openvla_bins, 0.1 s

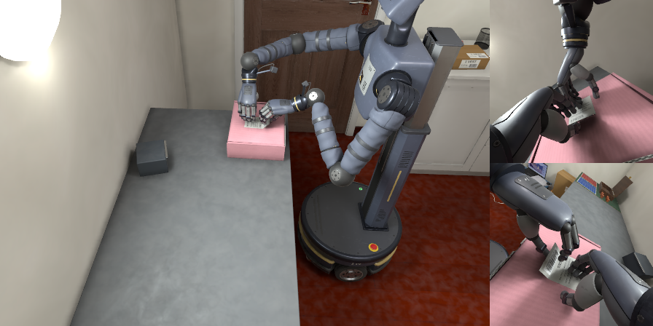R 38 -205 1605, 12 66 74, -18 75 -64, 38, tips 15 20 124, 21 74 125, 4 72 124, -12 74 122, -28 77 109. L 92 -184 1568, -43 56 70, 90 29 32, 18, tips 15 -31 124, 21 -63 125, 4 -63 125, -13 -64 122, -27 -66 109. Base. Camera 1879, 1 -71 -70

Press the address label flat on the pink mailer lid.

128 128 128 128 128 128 114 128 128 128 128 128 128 128 128 128 128 128 128 128 128 128 129 128 128 127 129 127 48 128 128 128 128 128 128 128 128 128 128 128 128 128 128 128 128 128 128
